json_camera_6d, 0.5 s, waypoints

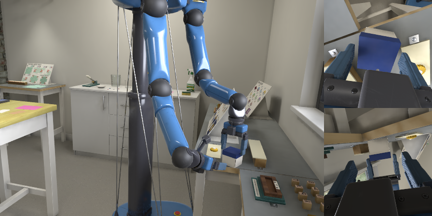R 213 225 1035, 63 24 74, -71 -19 67, 88. L 324 188 1143, -4 97 22, -72 -18 67, 86. Base. Camera 1318, 4 -97 -22
{"right": {"position": [0.213, 0.225, 1.035], "rotation": [-0.296, 0.954, -0.052, -0.714, -0.185, 0.675], "gripper": 0.088}, "left": {"position": [0.324, 0.188, 1.143], "rotation": [-0.694, 0.133, -0.708, -0.719, -0.181, 0.671], "gripper": 0.086}, "base": [0.000, 0.000, 0.000]}

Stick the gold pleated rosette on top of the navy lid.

{"right": {"position": [0.213, 0.225, 1.035], "rotation": [-0.296, 0.954, -0.052, -0.714, -0.185, 0.675], "gripper": 0.088}, "left": {"position": [0.306, 0.138, 1.199], "rotation": [-0.694, 0.133, -0.708, -0.719, -0.180, 0.671], "gripper": 0.050}, "base": [0.000, 0.000, 0.000]}
